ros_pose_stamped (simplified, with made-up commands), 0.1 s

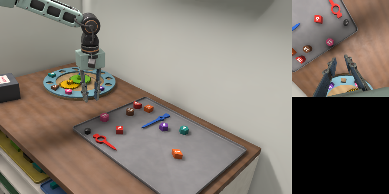R 598 19 81, 1 0 -100, -91 41 -1, 32. Base. Camera -129 -754 639, 72 51 -46, 61 -79 8
pose: {position: {x: 0.5983, y: 0.0193, z: 0.0809}, orientation: {x: -0.543, y: 0.839, z: -0.005, w: 0.003}}
gripper: {position: 0.0321}
base: {forward: 0.0000, left: 0.0000, turn_left: 0.000}

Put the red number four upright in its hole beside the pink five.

pose: {position: {x: 0.5889, y: -0.0351, z: 0.0789}, orientation: {x: -0.491, y: 0.871, z: -0.004, w: -0.001}}
base: {forward: -0.0001, left: 0.0002, turn_left: 0.000}
